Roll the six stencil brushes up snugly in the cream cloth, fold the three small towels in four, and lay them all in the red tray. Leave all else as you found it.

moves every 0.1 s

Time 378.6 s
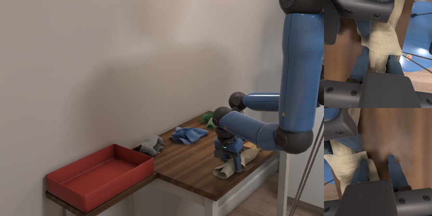C519 R554675583478594474423500564038e639605568 L557674567520595523574500432034e582607484

hold
R500500500500500500497
R501501499
R502501498500500500493
hold
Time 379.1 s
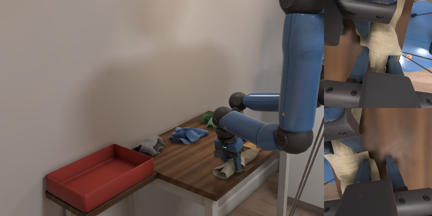C519 R554675583478594474423500563031e640605568 L557674567520595523574500432034e582607484

R501500499500500500497
R501500499
R501501499500500500496
R501501498
R502501498500500500497
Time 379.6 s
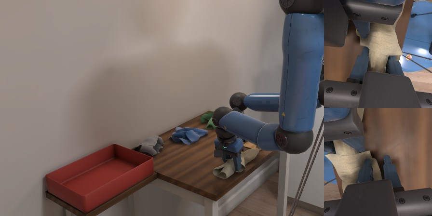C519 R555675582478594474423500563024e640605568 L557674567520595523574500432034e582607484

hold
R502501499500500500497
R502501498
R502502498500500500496
R502501499
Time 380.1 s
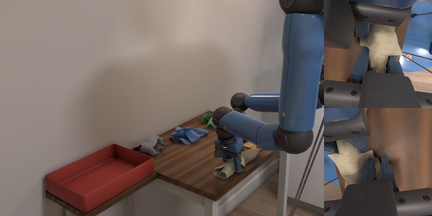C519 R556675581478594474423500563013e641605567 L557674567520595523574500432034e582607484

R502501499500500500497
R502501498
R502501498500500500497
R502501499
R502501499500500500497
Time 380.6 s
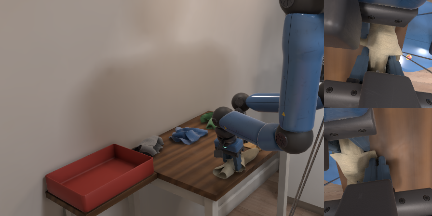C519 R556675581478594474423500563005e642605567 L557674567520595523574500432034e582607484

R502501499
R502501498
hold
R502502499
R501501499500500500504
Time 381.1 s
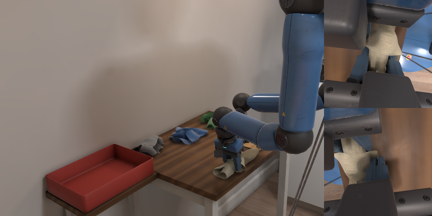C519 R557675580478594474423499563002e643606566 L557674567520595523574500432034e582607484

hold
hold
hold
hold
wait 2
R501495503
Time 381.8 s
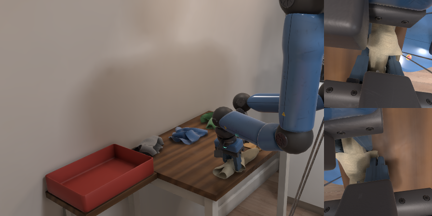C519 R557675580478594474423499563002e643606566 L557674567520595523574500432034e582607484

R502489505500500499500
R502487506
R503487506501500498500
R505487506502497497500
R505488506503494497500
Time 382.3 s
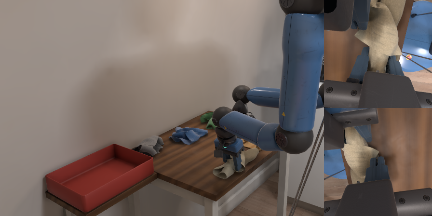C519 R559668583481595475421501562002e643606567 L557674567520595523574500432034e582607484

R506489505504493497500
R506489505505492497500
R506490505505492497500
R506490506504492498500
R507492504505491499500
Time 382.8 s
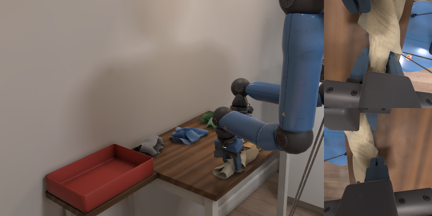C519 R563662587490598482412500548002e643605567 L557674567520595523574500432034e582607484

R509493503505490501500
R510494502506489502500
R510494501506489502500
R510495500506489501500
R510496500505489502500
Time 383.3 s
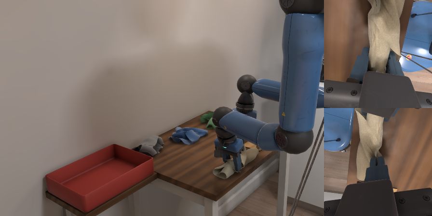C519 R568659587490599490405493529002e648606564 L557674567520595523574500432034e582607484

R510498500505490503500
R510499498504491504500
R510500497504491505500
R511500497504491505500
R511500497504491505500
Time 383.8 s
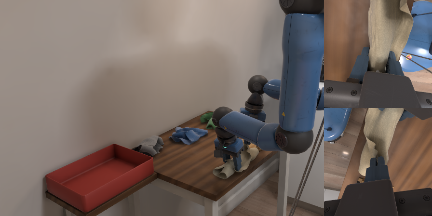C519 R574659586482598496402483511002e657607561 L557674567520595523574500433034e582607484

R510500497503492504500
R506500498502495503500
hold
R500500500500500500500
hold
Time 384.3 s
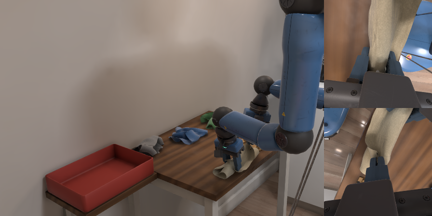C519 R576659585479598497402480504002e663607559 L557674567520595523574500433034e582607484

hold
hold
hold
hold
hold
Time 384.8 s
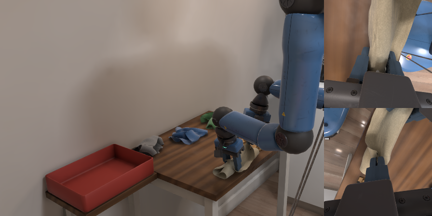C519 R576659585479598497402480504002e662607559 L557674567520595523574500432034e582607484

hold
hold
hold
hold
hold
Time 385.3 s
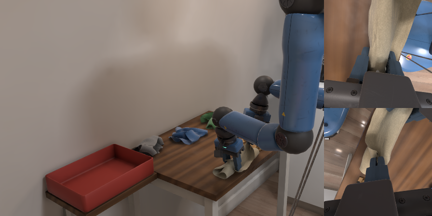C519 R576659585479598497402480504002e662607559 L557674567520595523574500432034e582607484

hold
hold
R505500499500498503500
R510501498501495505500
R512502497502494506500
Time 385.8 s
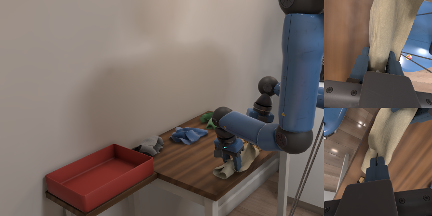C519 R579659585475597497403475499002e666606557 L557674567520595523574500432034e582607484

R512502497502495507500
R511502497501495507500
R510503496501495506500
R509505496501496505500
R509506496500498504500
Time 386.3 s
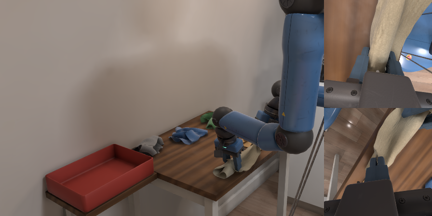C519 R584661583464593496407464491002e677604552 L557674567520595523574500432034e582607484

R508506495500499504500
R508507495500499504500
R507508496500498504500
R506508496499498503500
R504505497
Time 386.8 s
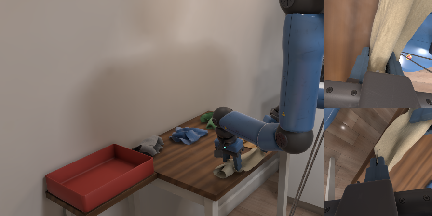C519 R588665580458591494410458489002e683602548 L557674567520595523574501432034e582607484

R502502499500500501500
hold
hold
hold
hold
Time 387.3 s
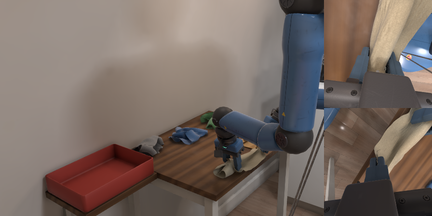C519 R588665580458591494410457489002e683602547 L557674567520595523574500432034e582607484

hold
hold
hold
R500503500
R499507500
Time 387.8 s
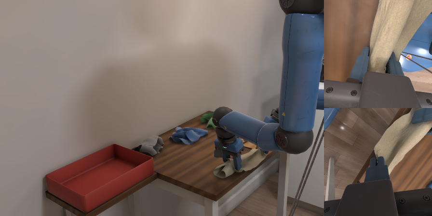C519 R588666580458591494410458489002e683602547 L557674567520595523574500432034e582607484

R499509500
R499509499500499499500
R499508499
R500508500
R500505500
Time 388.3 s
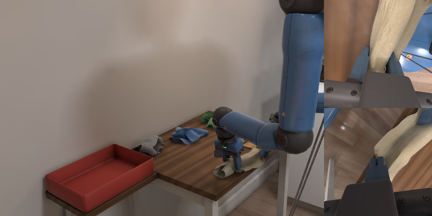C519 R587671580459591494410458488002e682603548 L557674567520595523574500432034e582607484

hold
hold
R501500500500500500510
R501500500500500500508
hold
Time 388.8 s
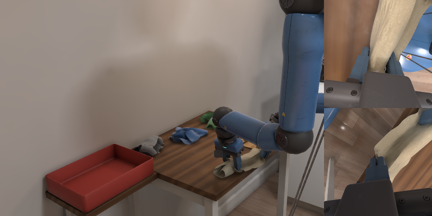C519 R588671580458591494410458488002e682603548 L557674567520595523574501432034e582607484

R501500500500500500512
hold
R501500499500500500508
R501499499
R502499500500501500508
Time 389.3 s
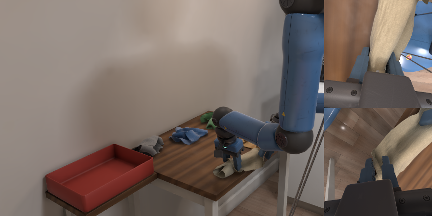C519 R588671580458591494410458488020e682603548 L557674567520595523574501432034e582607484

R503497500
R504495500
R505493501
R506491501500500501504
R505491501
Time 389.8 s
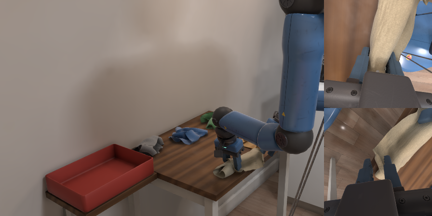C519 R591668580458590495410457489024e684602546 L557674567520595523574500432034e582607484

R504491501500500499507
R501490501500505496500
R498490502500510494506
R496490502500512493500
R495490502500513493507
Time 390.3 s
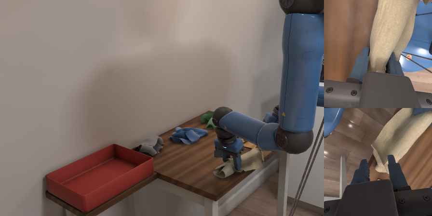C519 R591663581465594499406465500037e684602548 L557674567520595523574501432034e582607484

R494489502500513493500
R494489503499512492506
R494491502499512492500
R493493502499513493506
R491496502498513493500
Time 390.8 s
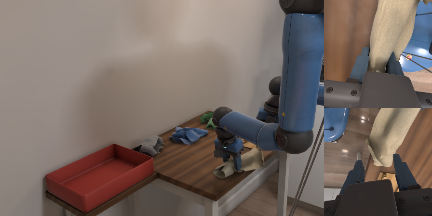C519 R587658583480598505406479526056e676605555 L557674567520595523574501432034e582607484

R489499502497514493506
R488500501497515494500
R487499501497515494506
R486499502497515494500
R485499502497515494506
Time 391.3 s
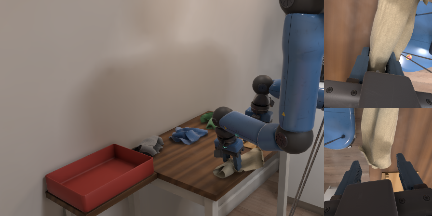C519 R580657583493600503415492553073e662607559 L557674567520595523574501432034e582607484

R485499501497515494500
R485499501497514494500
R491500501498509496500
R497500500499503499500
hold
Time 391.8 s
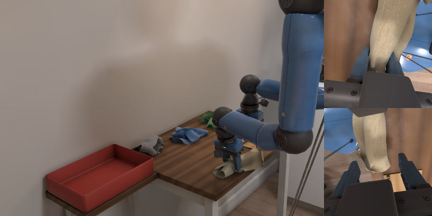C519 R575657584500600500425500566074e651607562 L557674567520595523574500432034e582607484

hold
hold
hold
hold
R499508499500501500497
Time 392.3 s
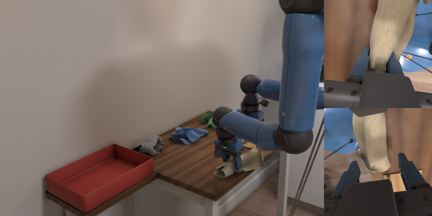C519 R575658584500600500425500566074e651607562 L557674567520595523574500432034e582607484

R498516497500501500494
R498518496
R498516497500501500500
R499513499
R500511500
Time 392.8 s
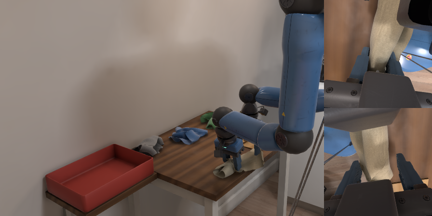C519 R574666583500600500426500568068e651607562 L557674567520595523574501432034e582607484

R500510500
R500510500
R500510499
R500509499
R500508500
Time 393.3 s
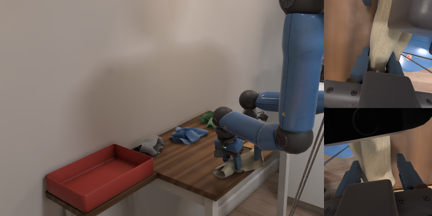C519 R574672582500600500426500568068e651607562 L557674567520595523574501432034e582607484

R499508500
R500508500
R500506500
R500503500
hold
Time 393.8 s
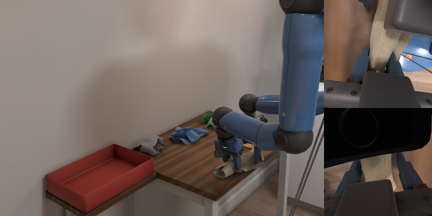C519 R574675582500600500426500568068e650607562 L557674567520595523574500432034e582607484

hold
hold
R500500500499500500497
R499500501499500500496
hold
hold
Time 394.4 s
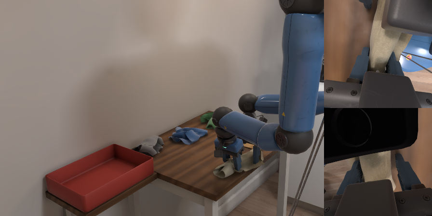C519 R573675583500600499426501568064e650607563 L557674567520595523574500432034e582607484

R499500500501500501497
hold
R500499501500500500497
R500499501
hold
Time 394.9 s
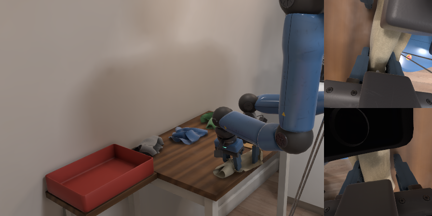C519 R573675583500600500426500568057e650607563 L557674567520595523574501432034e582607484

R500500500500500500497
hold
R499500500500500500497
hold
R499500501500500500497
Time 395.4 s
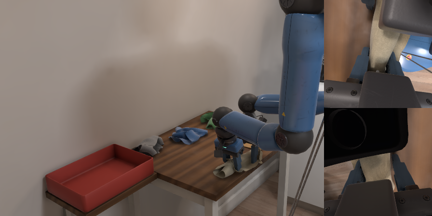C519 R573675583500600500426500568048e650607563 L557674567520595523574501432034e582607484

hold
R500500500500500500497
R500500500
R500499500500500500497
R500499501
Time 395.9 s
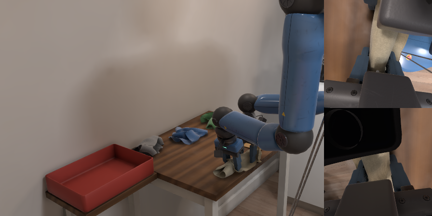C519 R573675583500600500426500568042e649607563 L557674567520595523574501433034e582607484

R500500501500500500497
hold
hold
R500500500500500500497
hold
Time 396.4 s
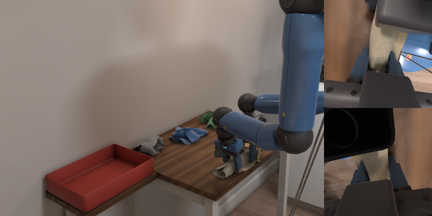C519 R572675584500600500426500568038e649607563 L557674567520595523574500432034e582607484

R500500500500500500497
hold
hold
hold
hold
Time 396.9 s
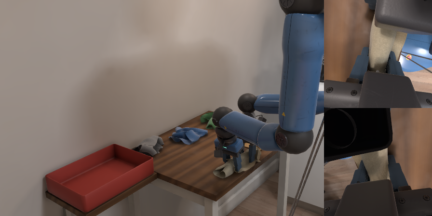C519 R572675584500600500426500568037e649607563 L557674567520595523574500432034e582607484

hold
hold
hold
hold
hold
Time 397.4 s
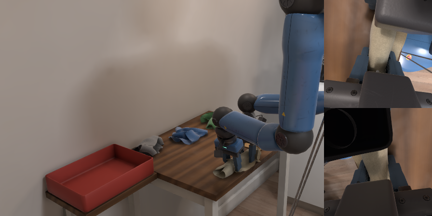C519 R572675584500600500427500568037e649607563 L557674567520595523574500432034e582607484

L500500500500500500503
hold
L500500500500500500505
hold
hold
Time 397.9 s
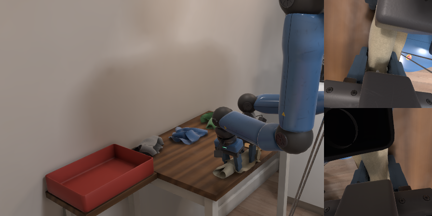C519 R572675584500600500426500568037e649607563 L557674567520595523574500432039e582607484

hold
hold
hold
hold
hold
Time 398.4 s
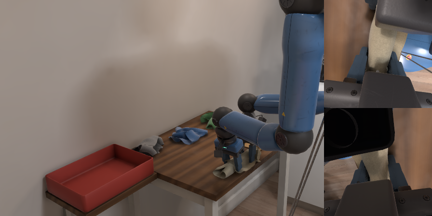C519 R572675584500600500426500568037e649607563 L557674567520595523574500432039e582607484

hold
hold
hold
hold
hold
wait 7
